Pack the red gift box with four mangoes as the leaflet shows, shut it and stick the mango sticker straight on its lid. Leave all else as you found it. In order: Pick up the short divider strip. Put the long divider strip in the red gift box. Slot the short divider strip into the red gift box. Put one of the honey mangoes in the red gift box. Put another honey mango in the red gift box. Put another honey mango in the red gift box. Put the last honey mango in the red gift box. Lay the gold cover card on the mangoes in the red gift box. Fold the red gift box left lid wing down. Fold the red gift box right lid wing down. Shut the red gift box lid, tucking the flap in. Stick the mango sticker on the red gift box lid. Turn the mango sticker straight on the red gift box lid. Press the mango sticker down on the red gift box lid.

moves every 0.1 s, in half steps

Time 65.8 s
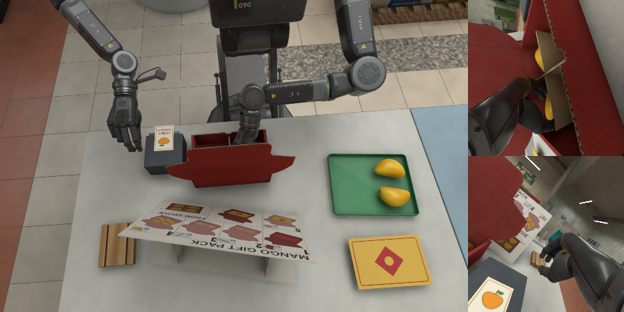C566 R426682340504582443506443418013t515533624i524561626m506561625r490541566l479539560e376618438 L507710333545576454580490560055t515489625i523418625m507420626r490460560l478460554e583661378

L502496501r500500502l500500503
L502490501t500498500r500500502l500500502
L502480501r500500502
L502466501r500500502l501501502
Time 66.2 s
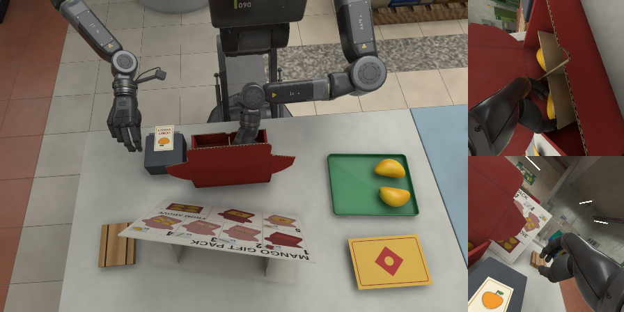C566 R426682340504582443506443418013t515533624i524561626m506561625r490541566l479539560e376618438 L507709333545576454580490560054t515488625i523419625m507419626r490460563l478460558e584660378

L507454505499498502500r500500502
L519448512501496503500
L537446521500490504500e529478496
L557450530502482507500e542482501
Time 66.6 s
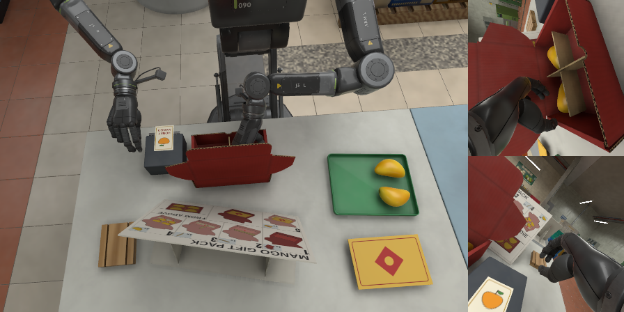C566 R426682339504582443506443418013t515533624i524561626m506561625r490541566l479539560e376618438 L511698336545577455578491562053t515488625i523419625m507419626r490460566l479461559e587657377

L577456534503476510500
L593468536505472510500
L604480531505468510500
R502498501 L607490522504466512500
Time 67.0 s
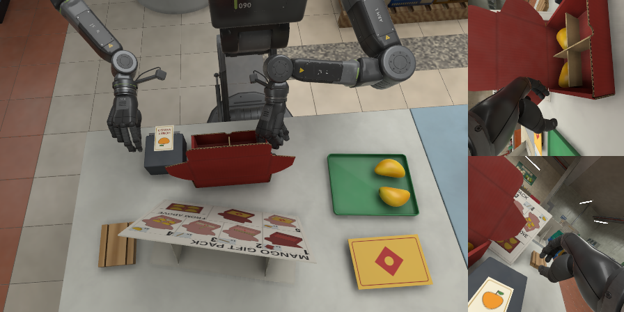C566 R426681340504582443506443418013t515533624i524561626m506561625r490541566l479539560e376618438 L529691343546582466565495576053t515488625i523419625m507419626r490460566l479461559e602656382

L609500507504466512500e577498545
L610510493504464512500e576494546
L606514481502464511500e568494547
L607516473502464511500e560496549
